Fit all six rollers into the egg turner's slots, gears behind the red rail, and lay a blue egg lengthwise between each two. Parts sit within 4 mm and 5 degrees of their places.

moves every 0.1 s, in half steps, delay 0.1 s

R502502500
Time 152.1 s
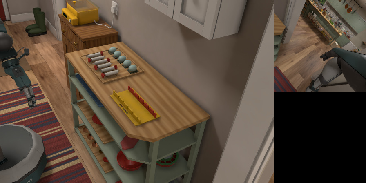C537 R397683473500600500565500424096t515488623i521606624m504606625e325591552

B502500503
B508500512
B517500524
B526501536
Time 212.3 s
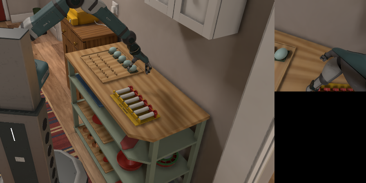C537 R509720609481598508596517524096t515490624i521601626m504603625e432608563

R471506637499456478500
R472512629499458478500
R474522617501462480500
R481534586500474484500
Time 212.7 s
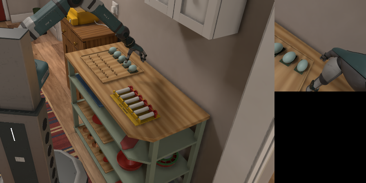C537 R505722633493600503587504549096t515490624i521601626m504603625e429613575

R488542553502486490500
R494534523503494496500
R497522508
R500512502
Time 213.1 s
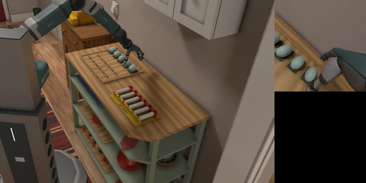C537 R504728640497600503583500555096t515490624i521601626m504603625e430618579

R500504500500500500500
R500502500
hold
R500506500t500508501i500498500m500494500
R502524498t500514501i500491500m500488500
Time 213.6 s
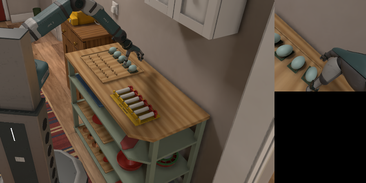C537 R504729640497600503583500555096t515491624i521601626m504603625e431619580

R503544496502502500500t500513500m500488500
R502552498t500510499i501494498m500488500
R500546500t500510500i501494499m500488500
R500530500t500506500i500490500m500494500
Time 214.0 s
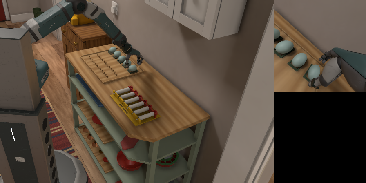C537 R504738639497600504584500554065t515508624i521590625m504586625e433625581

R500516500t500506500i500494500m500495500
Ri500496500m500497500
R500504500t500499500i500501500m499500500
Rt500503500i500497500m500499500
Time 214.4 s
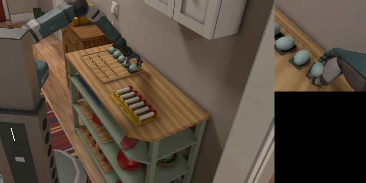C537 R504740639497600504584500554055t515512624i521583626m504581625e434626582

Rt500508500i500494500m500497500
hold
Rt500507499i500495499m500496499
Rt500507499i500494499m500496499
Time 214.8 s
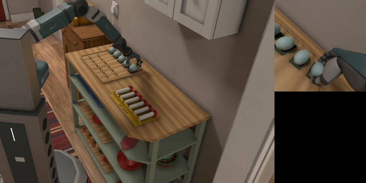C537 R504740639497600504584500554052t515514625i521581626m504581625e434626582

R500500500t500508499
R500494500
R500478498t501508499
R501458494500500500500
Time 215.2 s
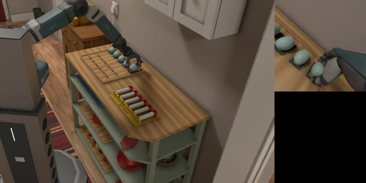C537 R504739639497600504584500554051t515514624i521580625m504580625e433625581

R504428474498500498500
R506410448495498493500
R511424413494498489500
R514454383490498486500
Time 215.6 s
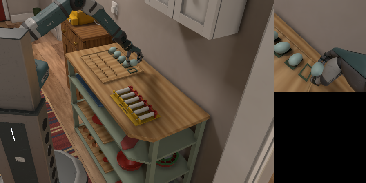C537 R505723631501600502583498555051t515514624i521580625m504580625e429611573

R518480369486498486500
R519494365484498485500
R519502363484498485500
R519502363484500485500
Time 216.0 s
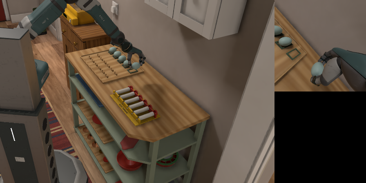C537 R509719603513599493582494557051t515514624i521580625m504580625e428603561

R519502361482502485500
R519504361482502487500
R519504361480502487500
R519504363479504489500
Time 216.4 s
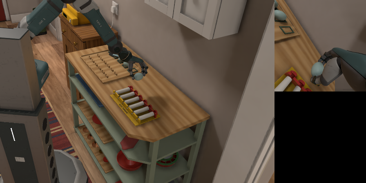C537 R513719570524595478582492557051t516514624i521580625m504580625e429600550

R519506363479504489500
R521508366479504491500
R519514373479504491500
R516522383481504493500
